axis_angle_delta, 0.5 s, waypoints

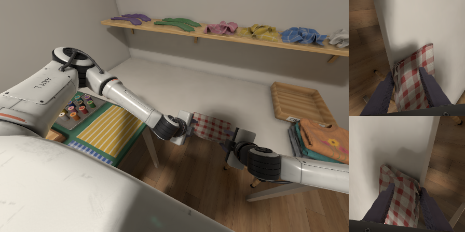R 486 -71 802, 66 21 -73, -74 0 -67, 52. L 485 82 802, 65 -21 -73, 75 0 67, 52. Base. Head 24 49. Camera 141 31 1278, 60 26 -76, 41 -91 0

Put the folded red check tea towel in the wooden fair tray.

right position: -0.7 0.1 0.5; rotation: -0.10 0.99 0.12 0.2; gripper: 2.7
left position: -0.6 0.0 0.5; gripper: 2.7
